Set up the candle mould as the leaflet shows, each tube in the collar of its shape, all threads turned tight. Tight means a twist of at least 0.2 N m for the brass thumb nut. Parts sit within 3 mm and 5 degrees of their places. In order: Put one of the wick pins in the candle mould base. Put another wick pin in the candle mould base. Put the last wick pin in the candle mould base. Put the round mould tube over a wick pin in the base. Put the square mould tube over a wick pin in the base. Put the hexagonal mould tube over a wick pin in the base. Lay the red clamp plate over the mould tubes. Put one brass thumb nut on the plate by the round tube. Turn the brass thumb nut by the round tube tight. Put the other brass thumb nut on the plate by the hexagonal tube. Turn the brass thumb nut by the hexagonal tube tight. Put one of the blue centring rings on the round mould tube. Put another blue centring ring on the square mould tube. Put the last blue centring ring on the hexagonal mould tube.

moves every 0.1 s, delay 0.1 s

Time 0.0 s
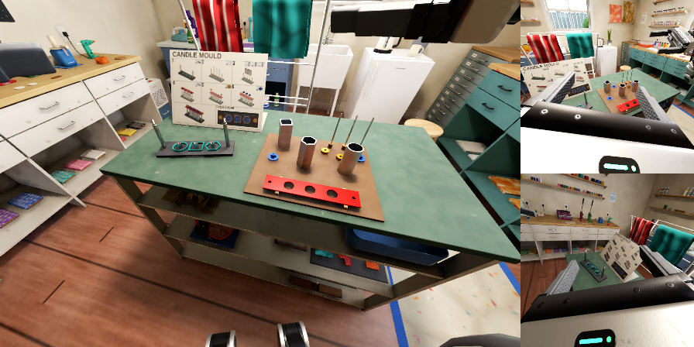C545 R525498323427507568561460569110e608552278 L441505304567507574571523433110e369522204 E494545

hold
R500497500 L500497500
R500491500e500491500 L500491500e500491500
R500484500e500484499 L500484500e500483499
R500483500e500482498 L500483500e500481499
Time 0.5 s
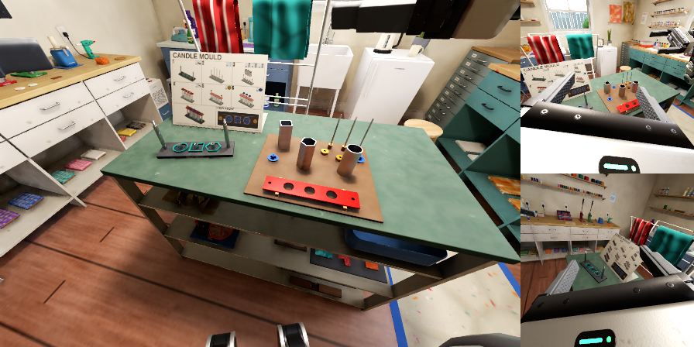C545 R525498323427507568561460569110e608552279 L441505304567507574571523433110e369523204 E494545

R500488500e500487499 L500488500e500486500
R500495500 L500495500
L500499500
hold
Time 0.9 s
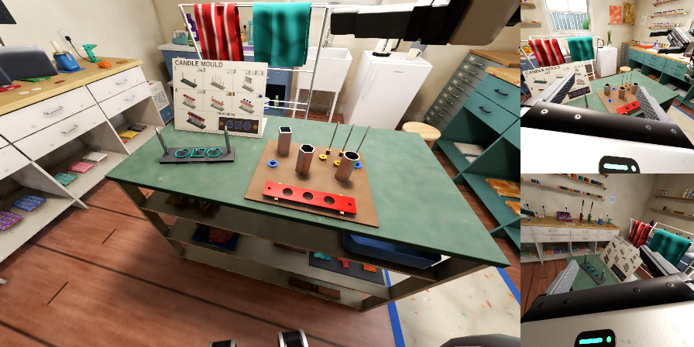C545 R525499323427507568561460569110e608552278 L441506304567507574571523433110e369522204 E494545

hold
hold
B501500496
B504500486
B509500472
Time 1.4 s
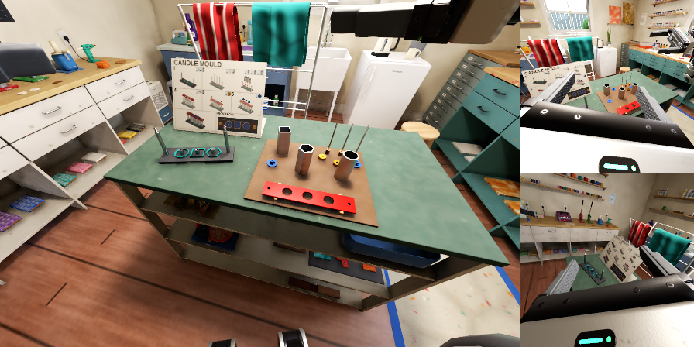C545 R525498323427507568561460569110e608552279 L441505304567507574571523433110e369522203 E494545

R501500501 L501500501 B513500459
B517499448
L501500501 B520499440
B521499433
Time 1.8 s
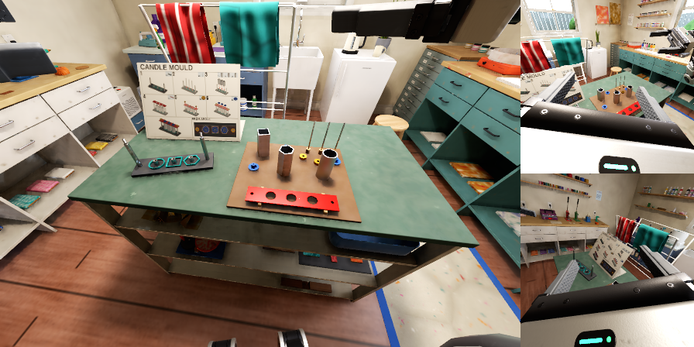C545 R525498323427507568561460568110e607552280 L441505304567507574571523433110e369522200 E494545

B522498429
R501500499 B523498427
L501500500 B523498429
B521499434
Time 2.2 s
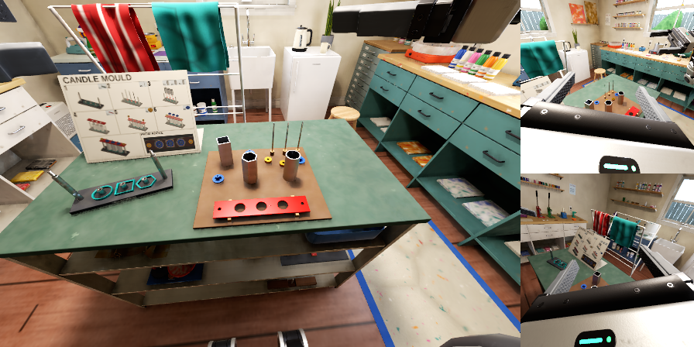C545 R526498323427507568561460569110e607552280 L441505304567507574571523433110e369522199 E494545

B518499441
B515499450
B512500461
R499500500 B508500474
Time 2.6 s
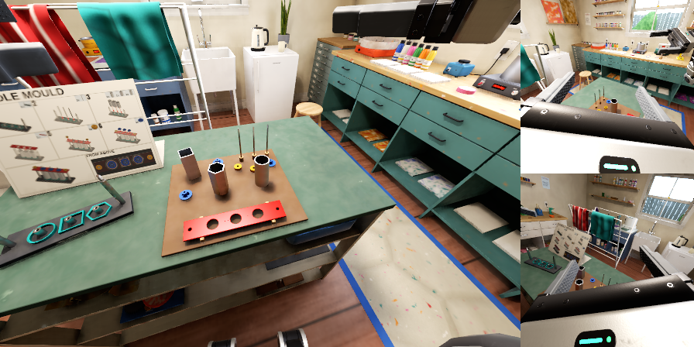C545 R526498323427507568561460569110e607552279 L441505304567507574571523433110e369522202 E494545

L498500499 B504500487
R499499499 B501500490
B500500478
B500500462
